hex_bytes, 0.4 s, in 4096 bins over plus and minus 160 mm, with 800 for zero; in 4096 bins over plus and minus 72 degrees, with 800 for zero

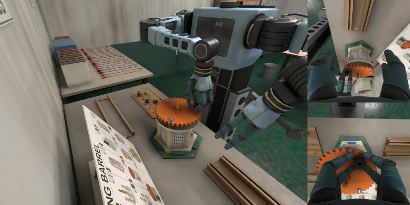R 172 350 526, 0 100 0, 53 0 -85, 21, tips 19 -19 131, 19 19 131, -19 19 131, -19 -19 131. L 243 323 350, -27 91 32, -76 0 -65, 112, tips 19 66 131, 19 -66 131, -19 -66 131, -19 66 131. Base. Camera 538, 0 54 84, 100 1 0

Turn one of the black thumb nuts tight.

7FB81480880280280DF0C80082F8008007CB8008007CB800800836800800800800800800800000800800800800800800800800800800800800800800800
